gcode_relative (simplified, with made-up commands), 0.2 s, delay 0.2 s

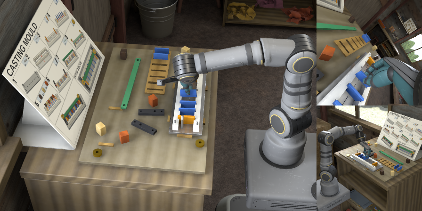R 382 -53 74, -12 -3 -99, 1 -100 3, 0, tips 12 34 104, 20 47 105, 5 47 105. Base. Camera 360 1114 1112, 7 -72 -69, -100 -9 -1

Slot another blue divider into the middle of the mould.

G91 G1 X-0.5 Y-0.3 Z0.1 A0.0 B0.0 C0.0 S0.0
